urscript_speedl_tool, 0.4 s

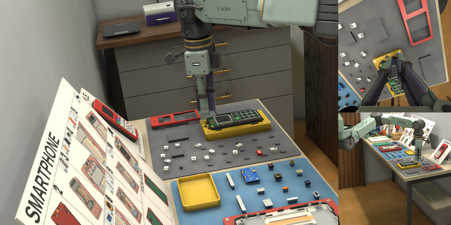R 28 431 1017, -1 100 0, 27 0 96, 9. Base. Camera 1259, -6 39 92, 99 14 0

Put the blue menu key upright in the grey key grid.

speedl(in_tool([-0.117, 0.026, 0.000, 0.02, 0.02, 2.02]), a=5)
rq_move(237)
set_base([0.000, 0.000, 0.000])
